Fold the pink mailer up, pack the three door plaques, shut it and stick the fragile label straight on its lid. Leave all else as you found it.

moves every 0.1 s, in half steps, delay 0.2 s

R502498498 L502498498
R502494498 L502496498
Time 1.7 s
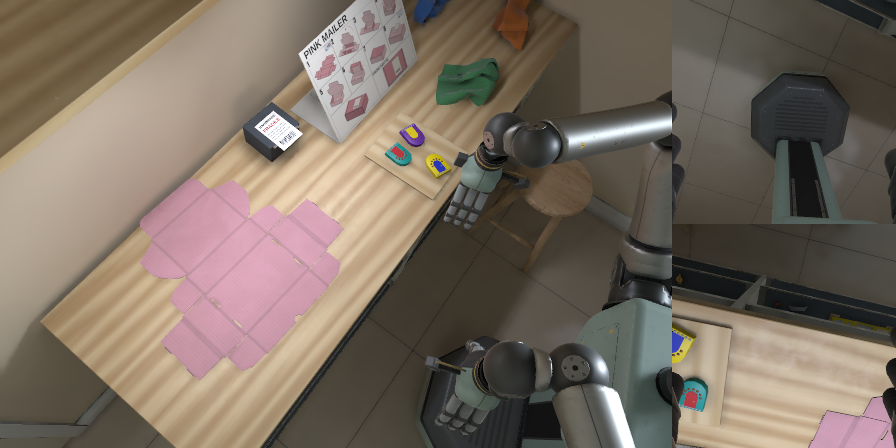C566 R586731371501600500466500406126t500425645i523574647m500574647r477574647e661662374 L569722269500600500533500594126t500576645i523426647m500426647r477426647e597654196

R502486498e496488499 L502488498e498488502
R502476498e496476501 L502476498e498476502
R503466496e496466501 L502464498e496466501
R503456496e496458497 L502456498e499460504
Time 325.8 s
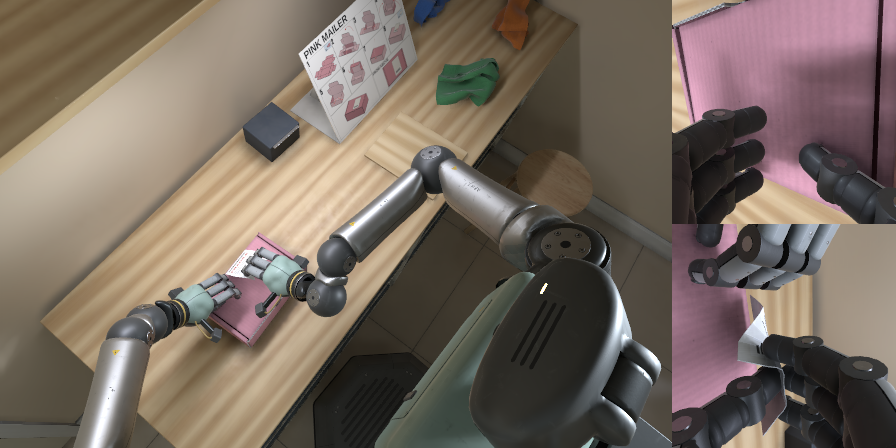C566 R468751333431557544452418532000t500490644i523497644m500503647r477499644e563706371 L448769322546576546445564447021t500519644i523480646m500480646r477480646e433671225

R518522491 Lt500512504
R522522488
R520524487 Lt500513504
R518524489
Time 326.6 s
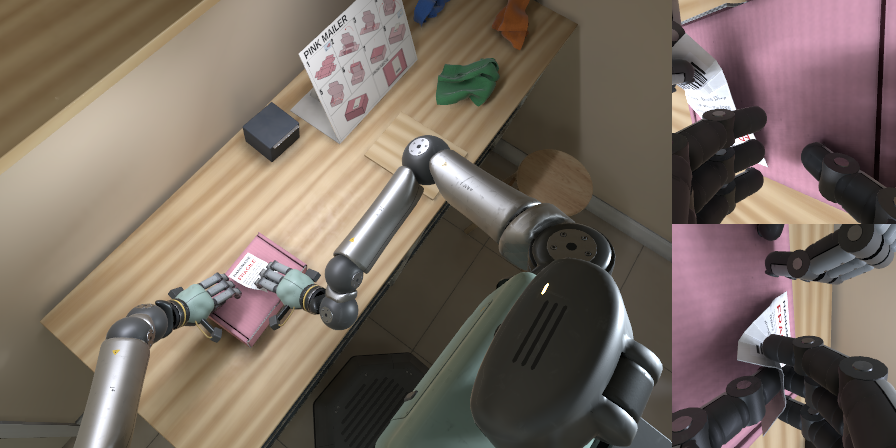C566 R474762329431557545453418532000t500490644i523497644m500503647r477499644e557699373 L448769322546576546445564447023t500520645i523480646m500480646r477480646e433671225

Lt500515503
hold
hold
L509488518t500515503
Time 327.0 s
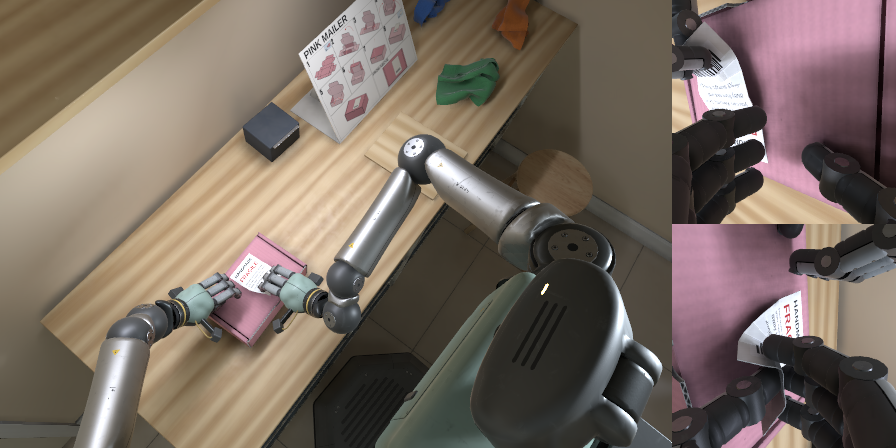C566 R475765328431557545452418532000t500490644i523497644m500503647r477499644e554697372 L448768322546576546445565447023t500521645i523480646m500480646r477480646e433671225

L518470540
L524472563
L530486574t500496499
L537502577t500490498
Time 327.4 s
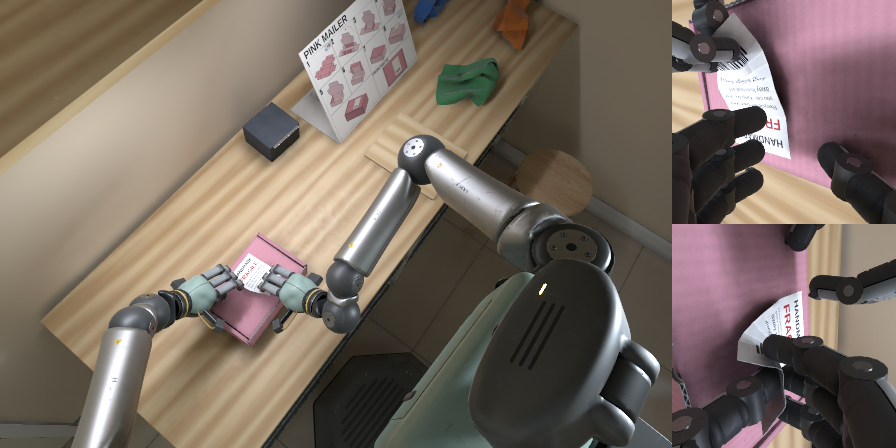C566 R475765328432558545452418532000t500490644i523497644m500503647r477499644e555698372 L450765327546576545445564447035t500533647i523480646m500480646r477480646e433670227

L537516569t500489498
L523524543
L510526514
L500518498
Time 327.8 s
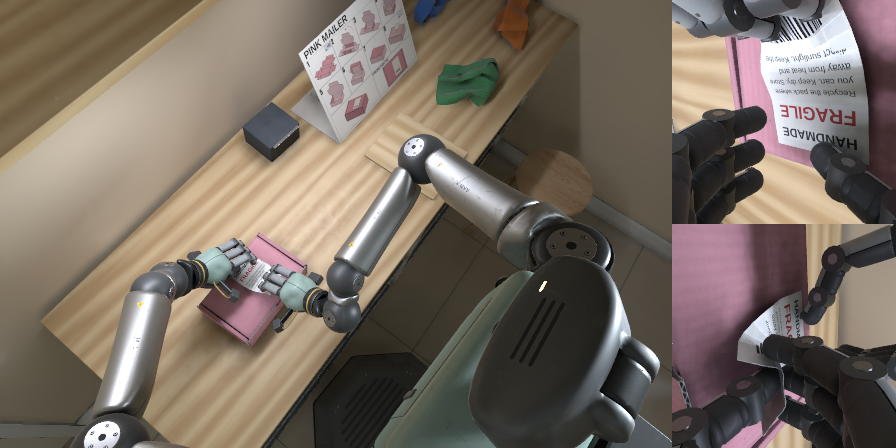C566 R475765328431557545452418532000t500490644i523497644m500503647r477499644e555698372 L457767343546576545445564447028t500525646i523480646m500480646r477480646e436673241

L503508494
L505492497
L509480497t500506502e498482500
L526482500t500505501e500484500
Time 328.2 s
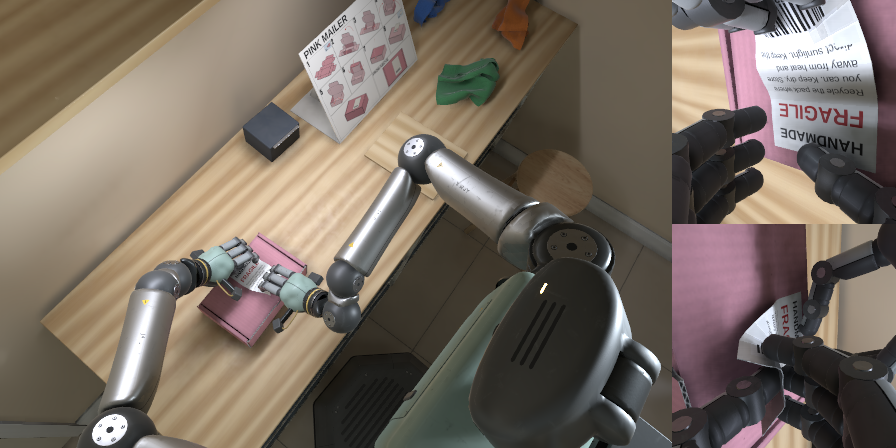C566 R475765328431557545452418532000t500490644i523497644m500503647r477499644e554698372 L457769344546576545445564447020t500518644i523480646m500480646r477480646e437675243

L546492502t500501500e501500504
L536512500
L514522500
L502516498
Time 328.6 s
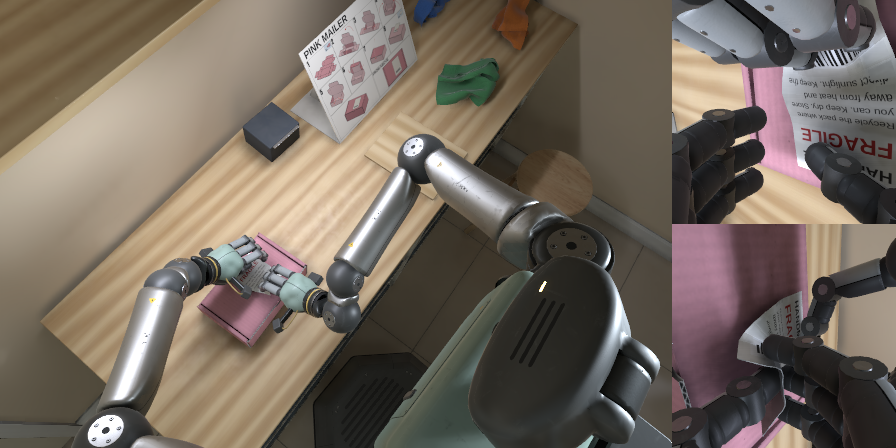C566 R475765328431557545452418532000t500490644i523497644m500503647r477499644e554698372 L464767344546576545445564447025t500523645i523480646m500480646r477480646e437673243

hold
L502492498t500505502
L499478494t500506502
L486480475
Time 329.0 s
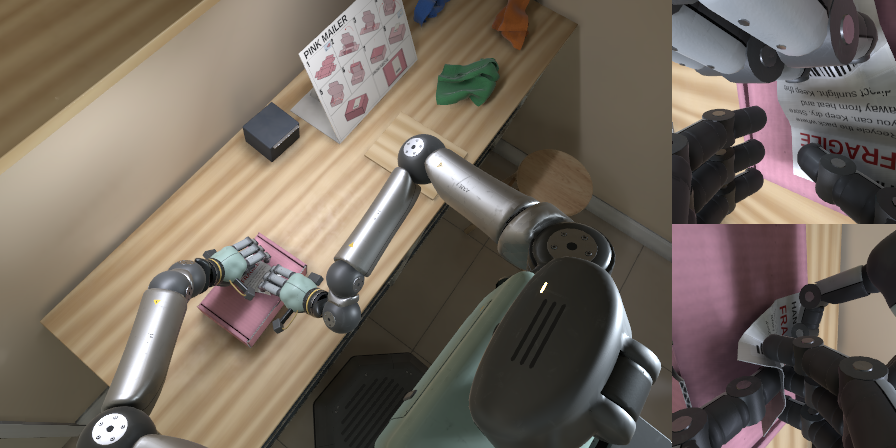C566 R475765328431557545452418532000t500490644i523497644m500503647r477499644e554698372 L464769344546576545445565447020t500518643i523480646m500480646r477480646e437675243

L475492457t500501500
L479512466
L494522487
L502518498
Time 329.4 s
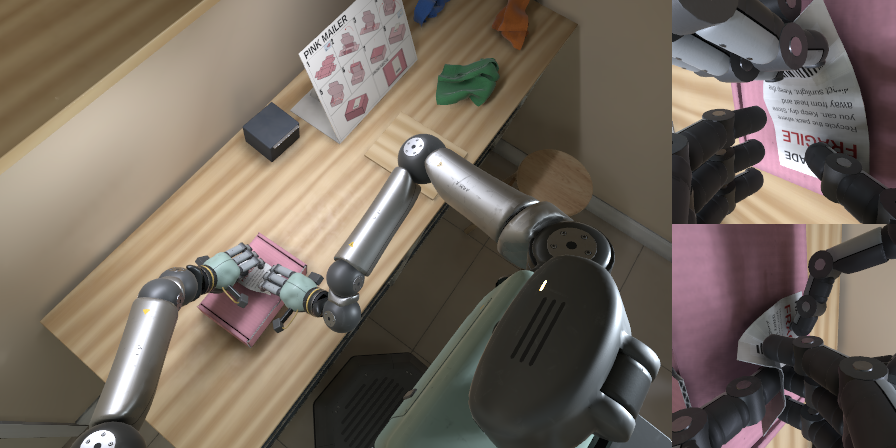C566 R475765328431557545452418532000t500490644i523497644m500503647r477499644e554698372 L460767338546577545445564446025t500523645i523480646m500480646r477480646e435673238

hold
hold
Lt500506502
Lt500507503
